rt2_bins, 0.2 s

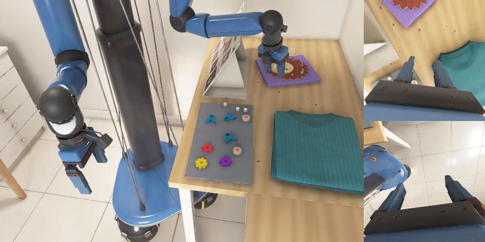R 430 -301 203, 9 4 -100, 76 -64 5, 94. L 315 435 172, -4 29 -96, 98 20 2, 46. Base. Camera 977 -297 794, -67 33 -67, 50 86 -8

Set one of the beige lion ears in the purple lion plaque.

0 128 128 128 128 128 128 0 145 94 122 134 124 80 129 128 128 128
